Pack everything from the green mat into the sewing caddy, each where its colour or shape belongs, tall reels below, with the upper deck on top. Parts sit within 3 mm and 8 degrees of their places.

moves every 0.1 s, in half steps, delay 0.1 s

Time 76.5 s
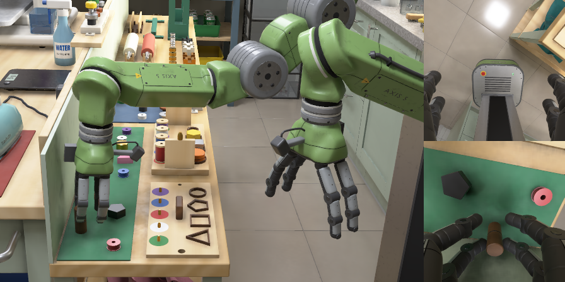C524 R451644497490599497526500403027t518478646i518521647m482517648r482483648e528582531 L547616458500600500442500581126t518574647i518426647m482426647r482574647e621573469

Rm500490496r500510496
Rr500510495
Rm500490495r500510495
Rr500511495
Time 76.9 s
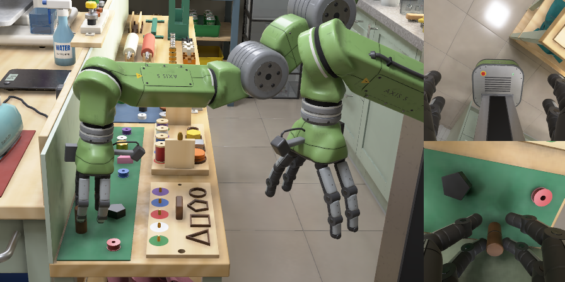C524 R452644498490599497526500403028t518478646i518522647m482517648r482483648e529582531 L547616458500600500442500581126t518574647i518426647m482426647r482574647e621573469

hold
hold
R502476504500502500500
R507454510500504500500
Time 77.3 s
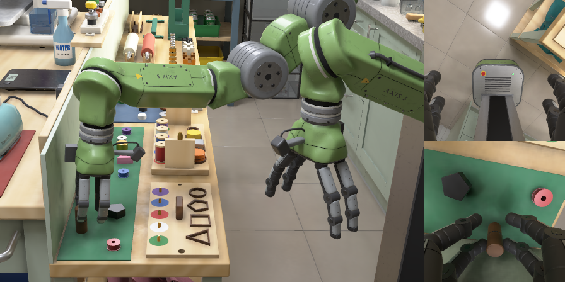C524 R452645498490599497526500403028t518478646i518522647m482517647r482484647e529582531 L547616458500600500442500581126t518574647i518426647m482426647r482574647e621573469

R516434533500508502500
R528430560500510500500
R537434584500512500500
R542448598500512498500
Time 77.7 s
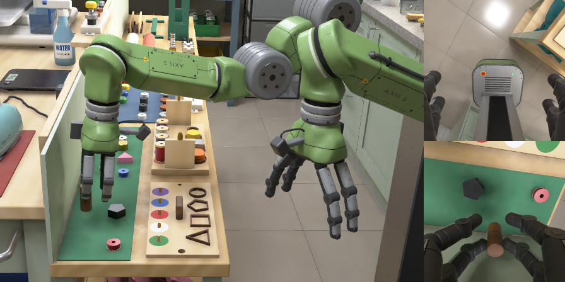C524 R454633504489599498521500402028t518478646i518522647m482517647r482484647e532583534 L547616458500600500442500581126t518574647i518426647m482426647r482574647e621573469

R546462603500512498500
R544470606502512498500
R546476605502514498500
R546480607502514498500
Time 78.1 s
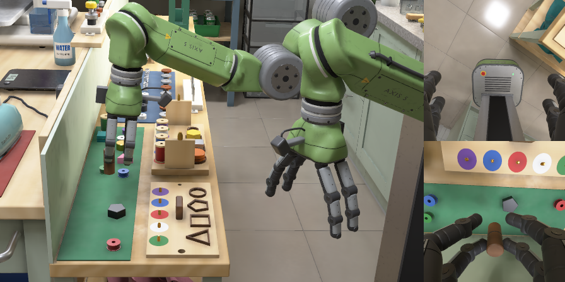C524 R463624524489599498513499401028t518478646i518522647m482517647r482484647e541586543 L547616459500600500442500581126t518574647i518426647m482426647r482574647e621573469

R546484609502512500500
R546488609502512500500
R548492609502512498500
R548496609502514498500
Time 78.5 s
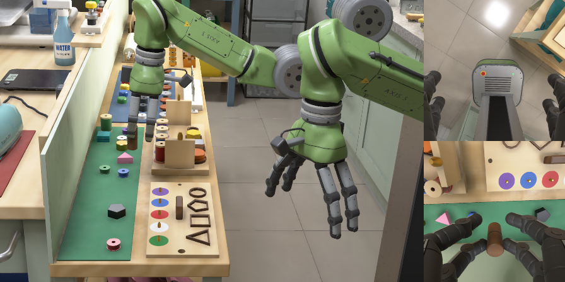C524 R472621546488599499504499400028t518478646i518522647m482517647r482484647e551588550 L547616458500600500442500581126t518574647i518426647m482426647r482574647e620573469

R549498611502514498500
R547502611502514500500
R546504609500512500500
R548508609500512498500
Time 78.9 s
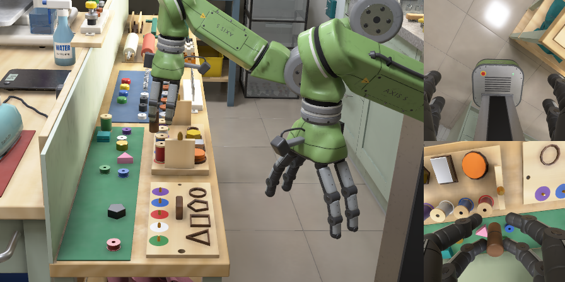C524 R481621568489599500494500400028t518478646i518522647m482517647r482484647e558588555 L547616459500600500442500581126t518574647i518426647m482426647r482574647e620573469

R548510609502512498500
R546516609502512500500
R546520607502512500500
R546526605502514500500
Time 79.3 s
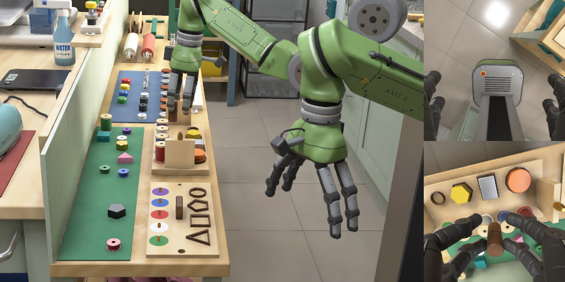C524 R490623591489599500486499401028t518478646i518522647m482517647r482484647e561588558 L547616458500600500442500581126t518574647i518426647m482426647r482574647e620573469

R544536602502514500500
R539546590502512500500
R530550564502510500500
R518546539502508500500
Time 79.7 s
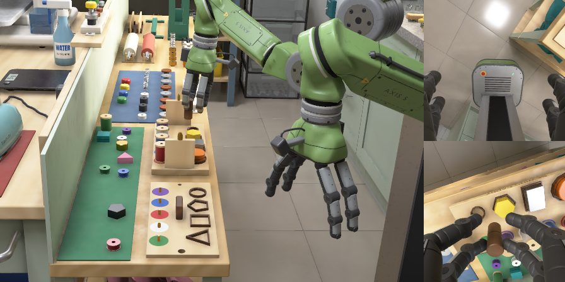C524 R499630611489599501477499403028t518478646i518522647m482517647r482484647e562590562 L547616459500600500442500581126t518574647i518426647m482426647r482574647e620573469

R509530518
hold
hold
R502498498
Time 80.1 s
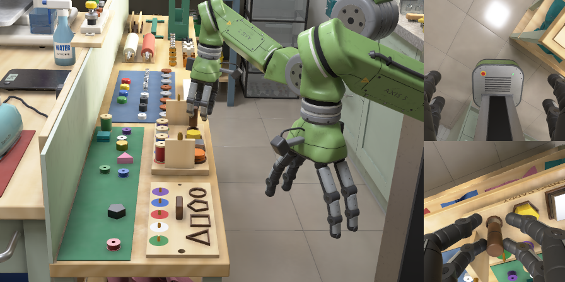C524 R501637616490599502474499403028t518478646i518522647m482517647r482484647e562592563 L547616459500600500442500581126t518574647i518426647m482426647r482574647e620573469

hold
hold
R502504502
R502510502498500502500
